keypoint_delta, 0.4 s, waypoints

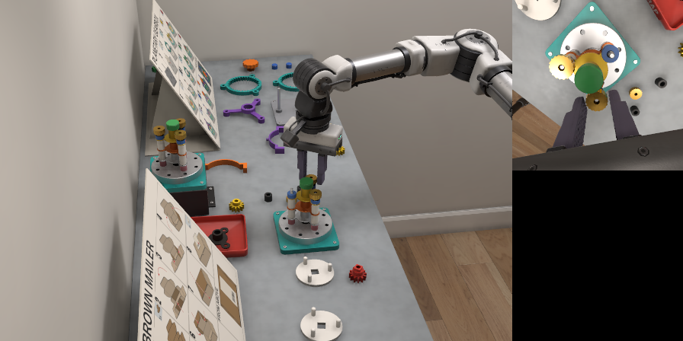R 96 815 1209, 0 100 0, -92 0 40, 29. Base. Camera 1740, -1 55 83, 100 3 0

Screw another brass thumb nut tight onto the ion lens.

R496500499488501534513501467 B500500500
